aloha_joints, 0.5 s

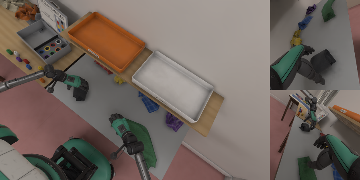R joints 72 68 -81 123 100 -29 -32, 430 -75 123, 12 32 -94, 32 88 34, 60, tips 15 9 124, 21 84 125, 4 85 125, -13 85 122, -28 86 110. L joints 28 68 -29 106 89 -57 -36, 472 273 57, -1 0 -100, -57 82 0, 96, tips 15 12 123, 21 -106 124, 4 -106 126, -13 -107 122, -28 -104 102. Torso joints 224. Base. Camera 322 -179 978, 38 15 -91, 58 -81 11
[0.493, 1.180, -0.508, 1.850, 1.549, -1.000, -0.630, 1.00, 0.015, 0.012, 0.123, 0.021, -0.106, 0.124, 0.004, -0.106, 0.126, -0.013, -0.107, 0.122, -0.028, -0.104, 0.102, 1.253, 1.191, -1.408, 2.139, 1.743, -0.503, -0.564, 0.62, 0.015, 0.009, 0.124, 0.021, 0.084, 0.125, 0.004, 0.085, 0.125, -0.013, 0.085, 0.122, -0.028, 0.086, 0.110, 0.224, 0.000, 0.000, 0.000]

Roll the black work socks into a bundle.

[0.464, 1.139, -0.535, 1.803, 1.517, -0.956, -0.670, 1.00, 0.015, 0.012, 0.123, 0.021, -0.106, 0.124, 0.004, -0.106, 0.126, -0.013, -0.106, 0.122, -0.028, -0.104, 0.102, 1.253, 1.192, -1.408, 2.139, 1.743, -0.503, -0.564, 0.63, 0.015, 0.009, 0.124, 0.021, 0.084, 0.125, 0.004, 0.085, 0.125, -0.013, 0.085, 0.122, -0.027, 0.086, 0.109, 0.224, 0.000, 0.000, 0.000]
